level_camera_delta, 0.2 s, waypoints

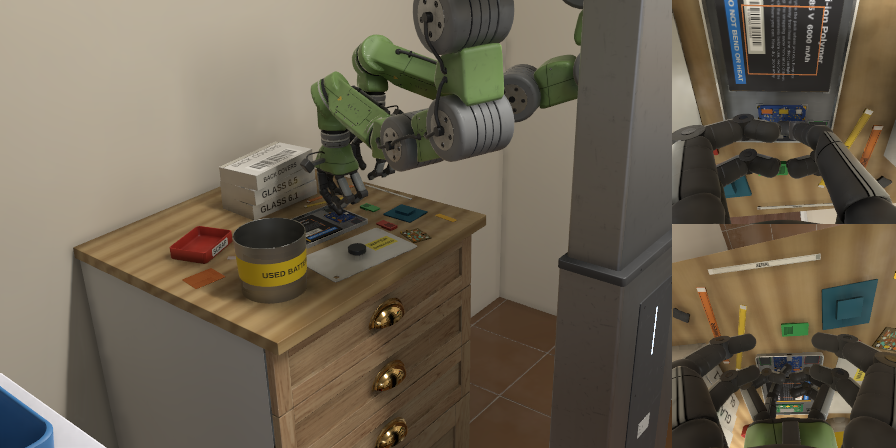R 29 658 1696, -11 99 -9, 64 0 -77, 52, tips 19 -34 133, 18 34 133, -18 34 134, -18 -34 134. L -35 713 1640, -1 100 1, -64 -1 77, 0, tips 0 -2 146, 18 -11 108, -18 -11 108, -18 11 108. Base. Camera 1628, -2 41 91, 100 6 0

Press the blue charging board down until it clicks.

R500500500500500500500t500500500i500500500m500500500r500499500 L501491499500500500503t500510505i500499501m500500500r500500500 B500500500
